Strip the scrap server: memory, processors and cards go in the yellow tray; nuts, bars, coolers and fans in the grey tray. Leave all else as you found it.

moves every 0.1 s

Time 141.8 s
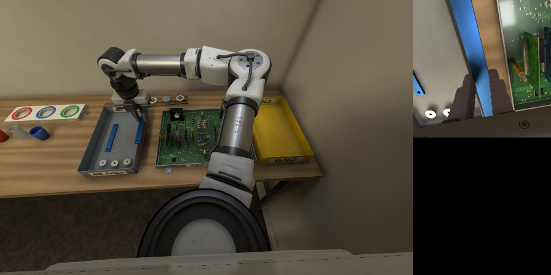C554 R434621355501600499600499507019e524555333 E498554

R440505502500499501500
R442511502
R445519503
R454532503
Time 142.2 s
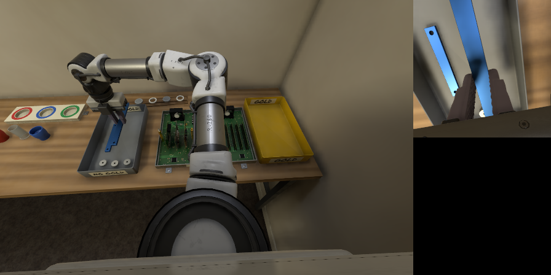C554 R411627356501600499600499508019e501559337 E498554

R465542502
R481547501
R492543501
R500531501
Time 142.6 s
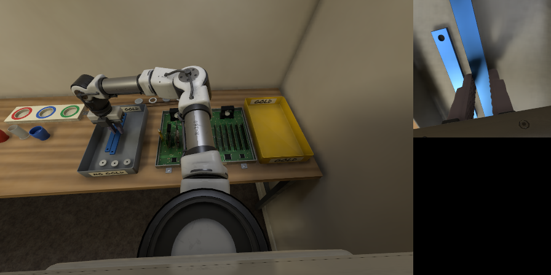C554 R404644356501600499600499508019e491568338 E498554

R501519501500500500510
R501508501500500500507
hold
hold
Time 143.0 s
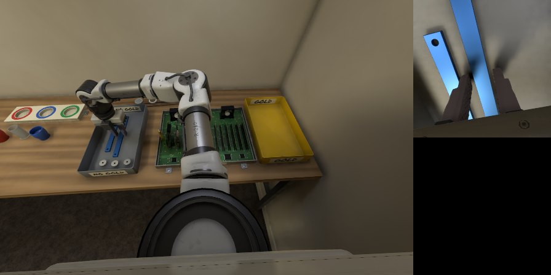C554 R404648356501600499600500508027e491571338 E498554

hold
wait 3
R500491499e502499500
R500481499500500500503
R501466500
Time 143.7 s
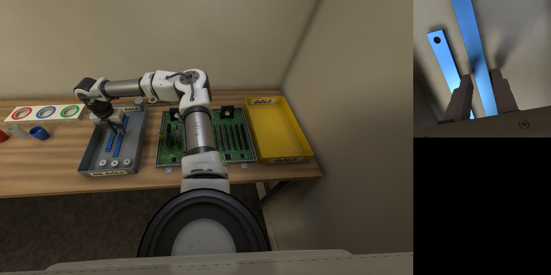C554 R404644356500600499600500508026e491570338 E498554

R505456499500500500507
R516453497
R529458495500500500510
R542469493
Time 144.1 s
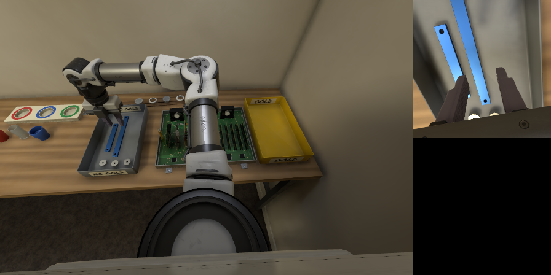C554 R410627355500600500600500508037e498560338 E498554

R550480492500500499504
R554490491
R555495491500500500505
R557500491
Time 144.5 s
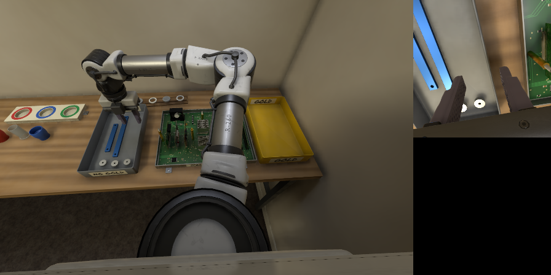C554 R430621352500600500600500508046e519555334 E498554

R557501491499501499504
R556502491
R556502491500500499505e551503477
R557501491500500500500e550503473
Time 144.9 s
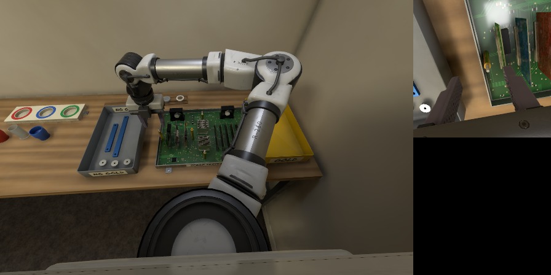C554 R453621348500600500600500507055e540554326 E498554

R557501491500500500504
R556501491
R556502491499501499504
R556502492
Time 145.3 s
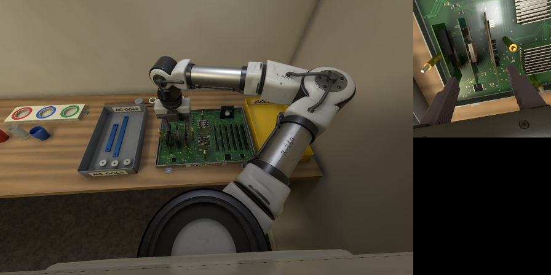C554 R476621345500600500600500507063e560555312 E498554

R555505492
R547513492500500500500
R537520494
R522521497
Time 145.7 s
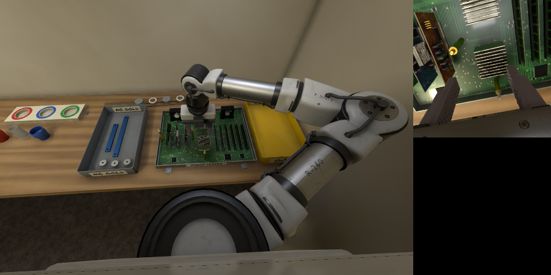C554 R495626342500600500600500507063e573558298 E498554

R510516499
R502509499
hold
hold
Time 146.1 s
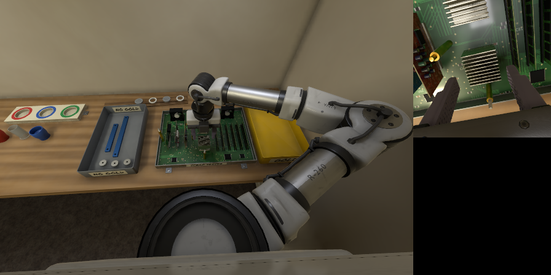C554 R497630341500600500600500507063e575560296 E498554

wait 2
R499507501
R500515501
R500521501
R500521501
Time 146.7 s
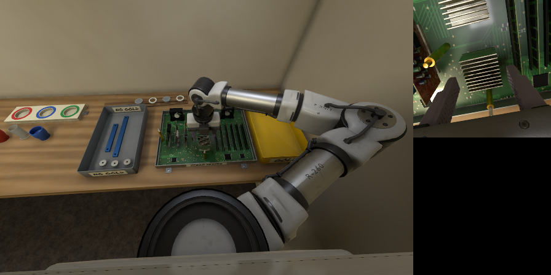C554 R497635341500600500600500507063e575562297 E498554

R500516500
R500511500
hold
hold
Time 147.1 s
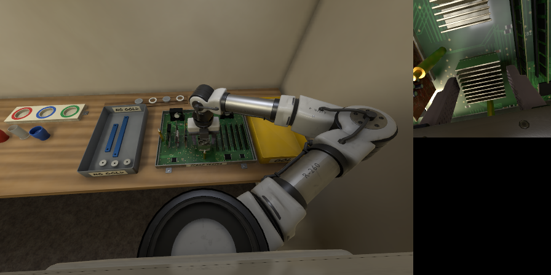C554 R497640341500600500600500507063e575565298 E498554

R500500500
R500500500500500500460
R500500500500500500460
R500500500500500500460
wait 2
R500500500500500500460
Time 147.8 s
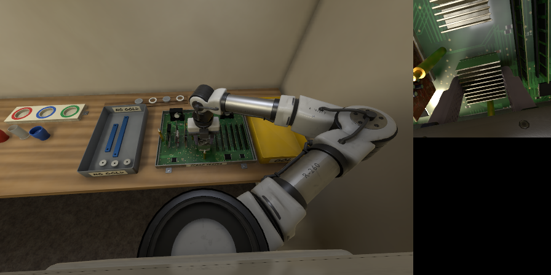C554 R497640341500600500600500507049e575565298 E498554

R500500500500500500490
R500500500500500500490
R500500500500500500490
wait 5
R500494500
R500487500e501497498
R500475500
R499466499
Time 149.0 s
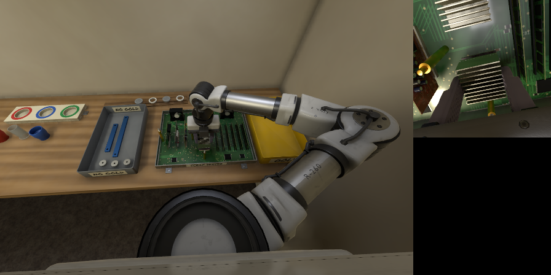C554 R497636341500600500600500507049e575563297 E498554

R495461499
R488456499
R475458498
R461468497
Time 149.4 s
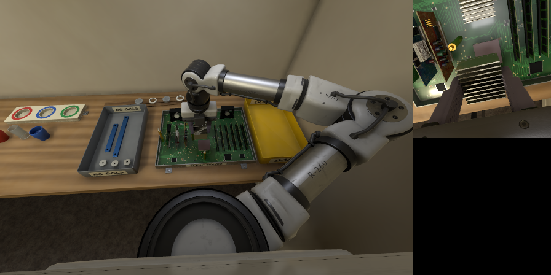C554 R492619341500600500600500507049e572555298 E498554

R451481496500499500500
R446490496
R444498496
R443502496e458498537
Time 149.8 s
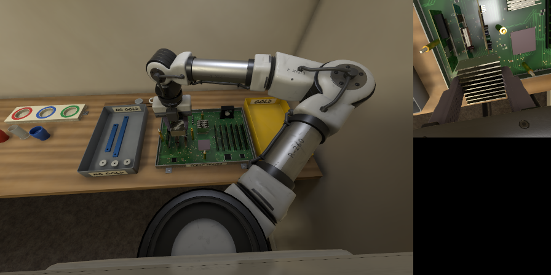C554 R472614340501600500600499507049e557549313 E498554

R444504495e455501535
R444505496
R444505496
R444506496500499501500
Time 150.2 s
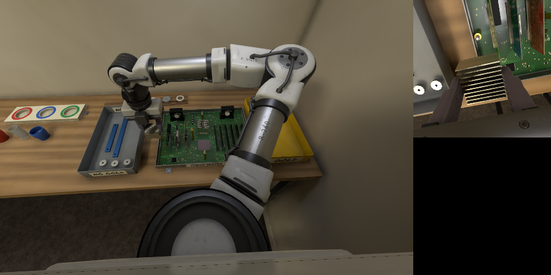C554 R449616338501600500600499507049e538549326 E498554

R445508495
R446512496
R449520496
R454528497
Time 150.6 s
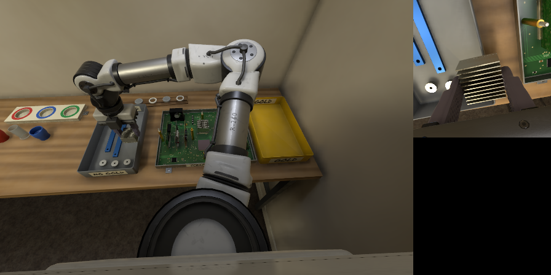C554 R427621336501600500600499508049e517551334 E498554

R466539497
R477545499
R490543500e488526506
R497534500
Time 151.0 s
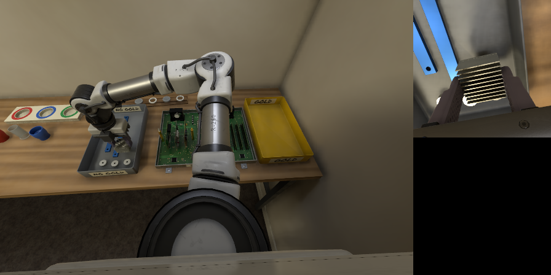C554 R417638335501600500600499508049e505560337 E498554

R500522500
R500513500500500500510
R500506500500500500509
hold
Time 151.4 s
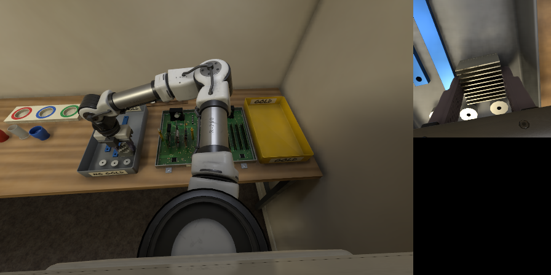C554 R417644335501600500600499508049e505564338 E498554

hold
hold
hold
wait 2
R500491500
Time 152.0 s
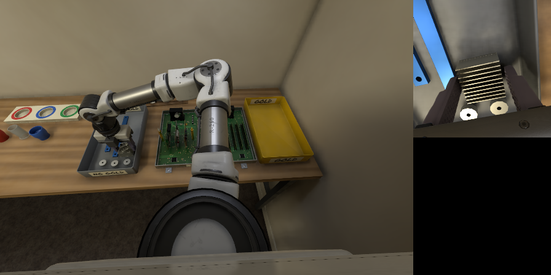C554 R417644335500600500600500508058e505564338 E498554

R501481500
R503467501
R508459503
R519458506
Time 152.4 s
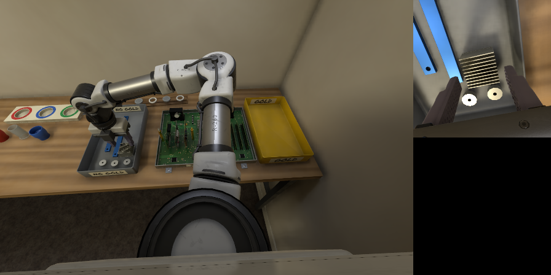C554 R418633336500600500600500508058e507558337 E498554

R531463510500500500503
R542474515
R548483518
R551492519
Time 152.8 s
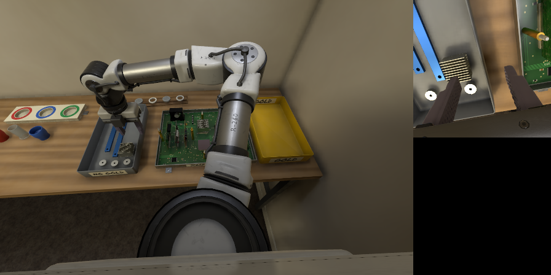C554 R433621341500600500600500508058e523551332 E498554

R552497519
R553500519
R553501519500501499500
R553502519
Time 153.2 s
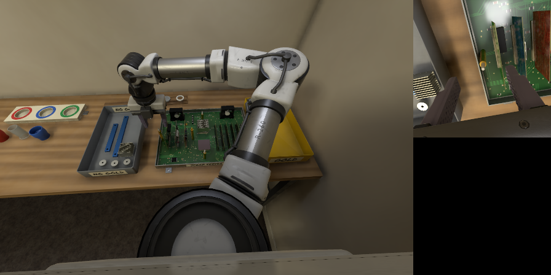C554 R454620349500600500600500508061e541551325 E498554

R553502519
R553501520500500500503e536507477
R553501520
R552503519
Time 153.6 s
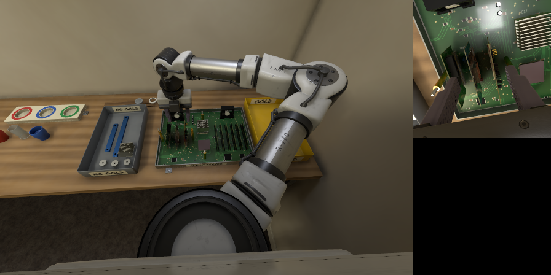C554 R476621357500600500600500507061e556554315 E498554

R551506518
R545513516
R535519513500501499500
R520520508
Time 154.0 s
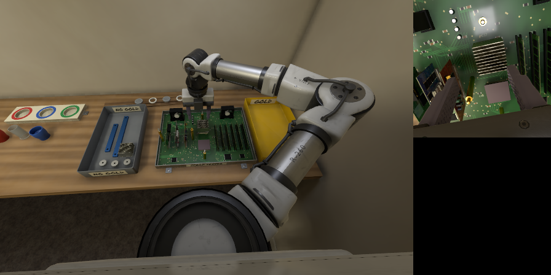C554 R494626363500600500600500507064e565557308 E498554

R509516503
R502509501
hold
hold
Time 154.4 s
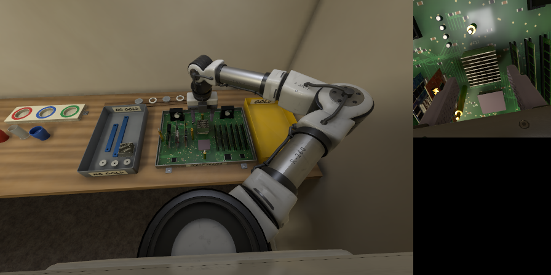C554 R496630364500600500600500507064e566559308 E498554

hold
R500508500
R500516500
R500521500
R499520500
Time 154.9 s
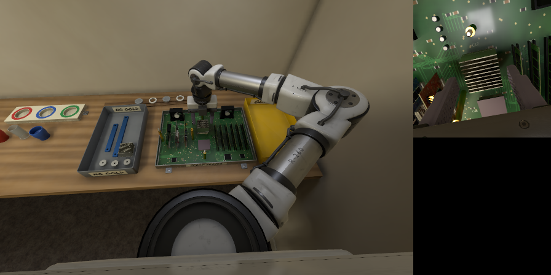C554 R496635364500600500600500507064e566562308 E498554

R500516500
R500511500
hold
R500502500
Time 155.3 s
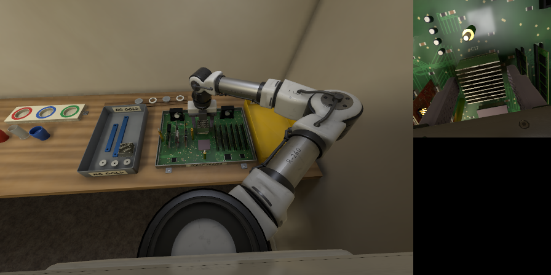C554 R496640364500600500600500507064e566564309 E498554

hold
R500500500500500500460
R500500500500500500460
R500500500500500500460
hold
R500500500500500500460
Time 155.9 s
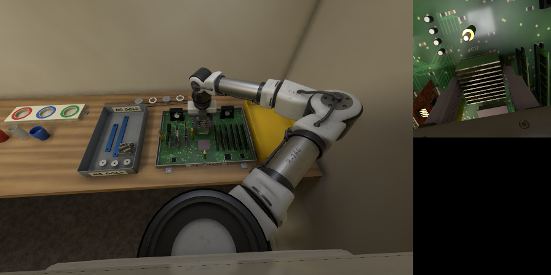C554 R496640364501600500600500507050e566564309 E498554

R500500500500500500460
R500500500500500500490
R500500500500500500490
R500500500500500500490
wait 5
R500493500
R500485500
R499472499
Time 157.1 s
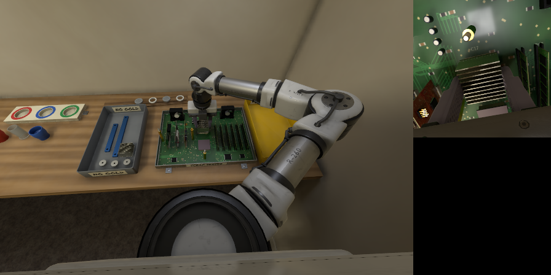C555 R496639363500600500600500507049e566563308 E498554

R496461498
R484460497
R470460496
R456467492500499500500
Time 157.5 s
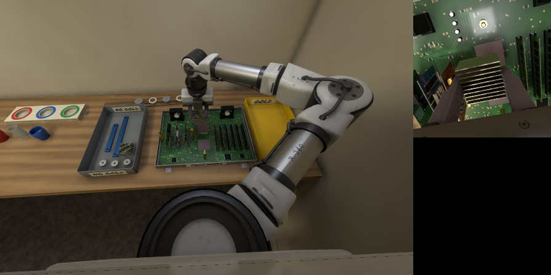C555 R490623363500600500600500506049e563555310 E498554

R448477490e471491524
R443488490e465496528
R441494491
R441498490
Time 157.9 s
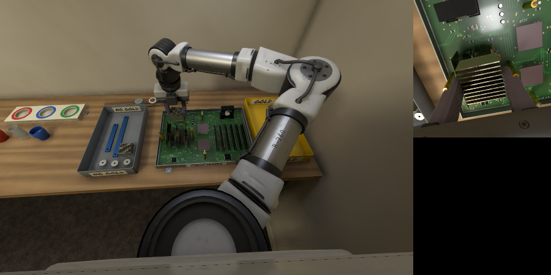C554 R468617359501600500600499507049e549552320 E498554

R441499489
R441500490500499501500
R440501490
R441503490
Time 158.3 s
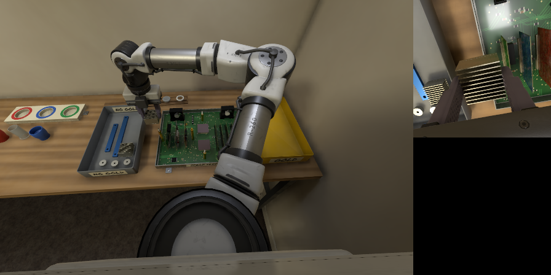C554 R444617355500600500600500508049e531551330 E498554

R442507490
R445515491
R449525492
R462538494
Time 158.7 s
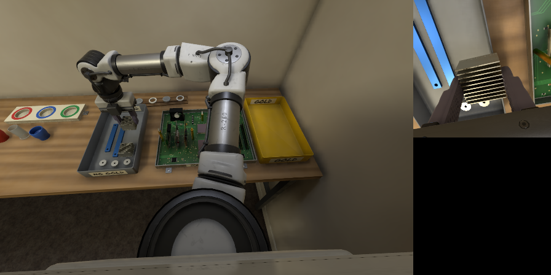C554 R422623351501600500600499508049e511554335 E498554

R476547496
R490547499
R497540500
R500527500
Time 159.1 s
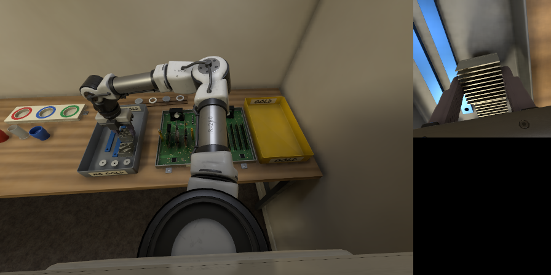C554 R416641350501600500600499508049e503563338 E498554

R501516500500500500510
R501507500500500500509
hold
hold
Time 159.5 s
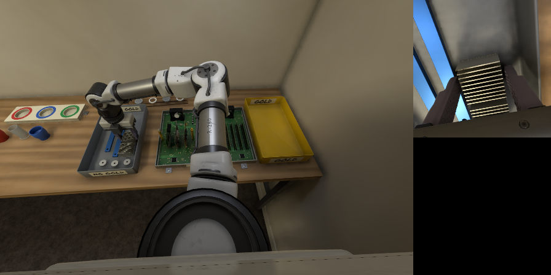C554 R416645350501600500600499508058e503565338 E498554

hold
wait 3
R500490500
R501480501
R506468503e509489498
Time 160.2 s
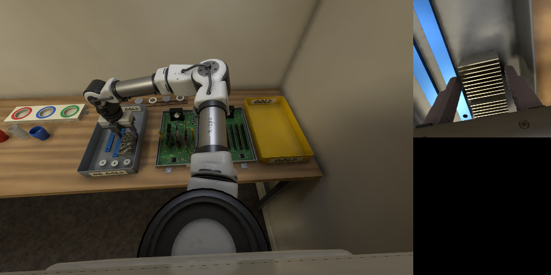C554 R416641350500600500600500508058e504563338 E498554

R512464507499500500505e514487497
R522465514
R532471521500500500508
R541480526
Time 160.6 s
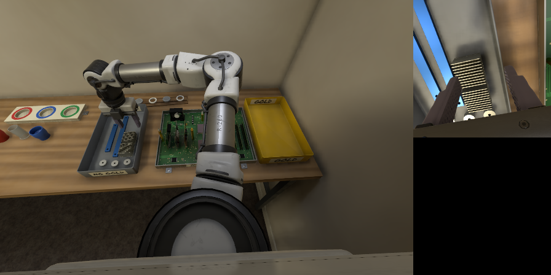C554 R424628355500600500600500508062e512558336 E498554

R545487529500501500508
R548493531
R548496531500500500503
R548497531500500500500
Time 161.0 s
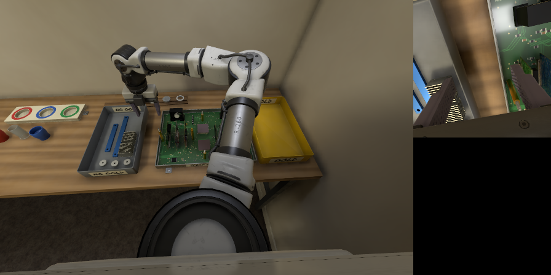C554 R443624367500600500600500508073e526556333 E498554

R548498530
R545500529
R541503526
R528507518500501499500
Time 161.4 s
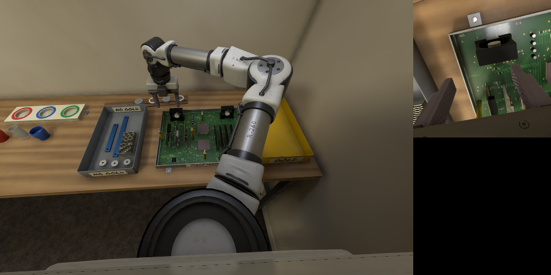C554 R461624379500600499600500507073e536557329 E498554

R516510510
R505508503
hold
R500500500
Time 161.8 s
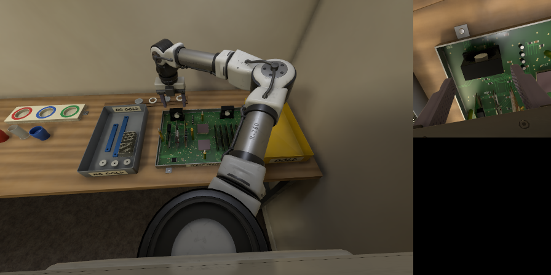C554 R465627381500600499600500507073e538558329 E498554

hold
hold
R500508500
R500516500
R500522500
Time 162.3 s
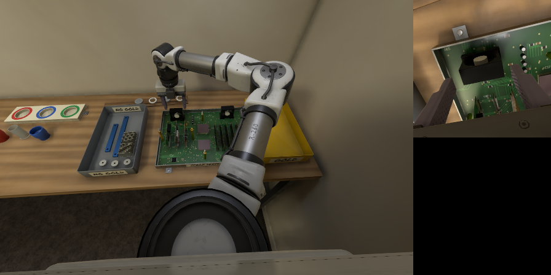C554 R465631381501600499600499507073e538560329 E498554

R499522500
R500518500
R500512500
hold
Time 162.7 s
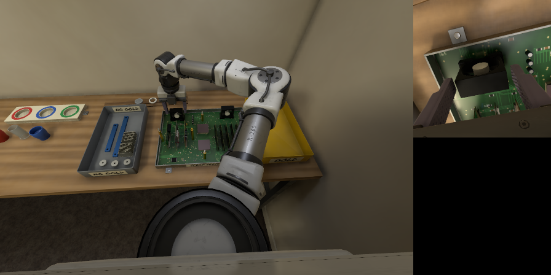C554 R465637381501600499600500507073e537563330 E498554

hold
hold
R500500500501500500460
R500500500500500500460
R500500500500500500460
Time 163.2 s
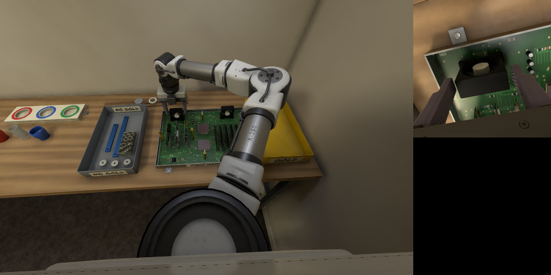C554 R465637381501600500600499507073e538563330 E498554

R500500500
hold
R500500500500500500460
R500500500500500500490
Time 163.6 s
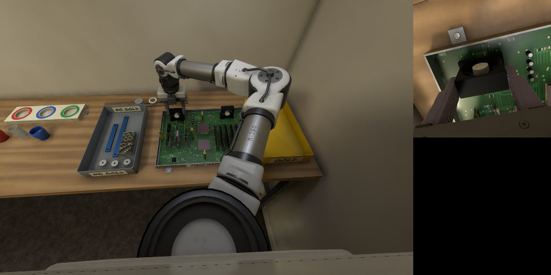C554 R465637381501600500600499507059e538563330 E498554

R500500500500500500490
R500500500500500500490
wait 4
R500493500
R499485499
R494475497
R487472494
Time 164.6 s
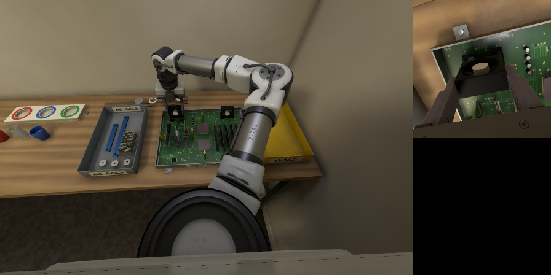C554 R463631381500600500600500507059e537561329 E498554

R471476490
R457480485500499500500
R448481481
R446482479
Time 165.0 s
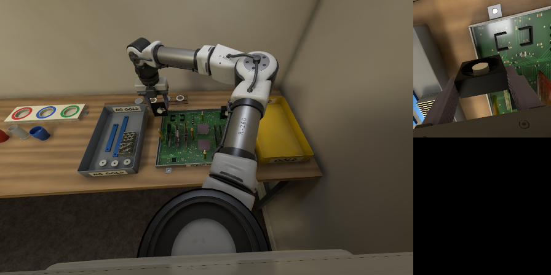C554 R447622375501600500600499507059e528556332 E498554

R445483479
R444487479499499501500
R446494480
R451504482
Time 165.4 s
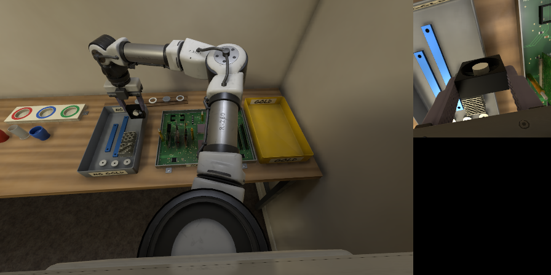C554 R425618366500600499600500508059e512554335 E498554

R462518486
R473530490
R486538495
R495539499
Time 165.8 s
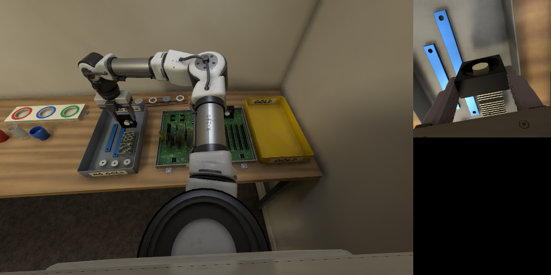C554 R415631363500600499600500508059e502559337 E498554

R499531500
R500520500500499500510
R500508500501499500509
R500502501501500500500
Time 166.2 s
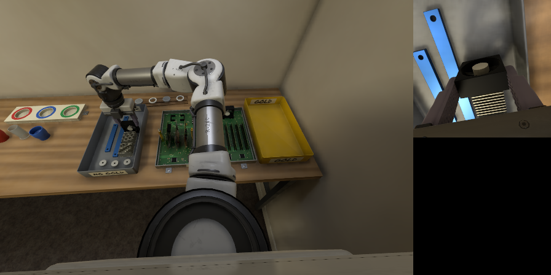C554 R415638363500600500600500509059e501563338 E498554

hold
R500500500
hold
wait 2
R501491500
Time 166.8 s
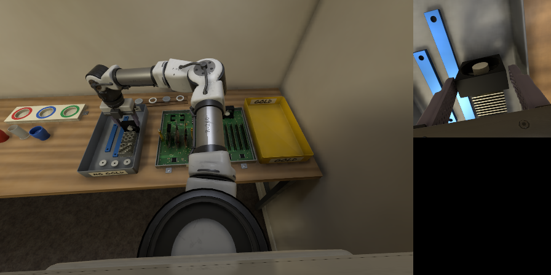C554 R415638363500600500600500509068e501563338 E498554

R503481500
R512472502e512489498
R524471505
R540478508
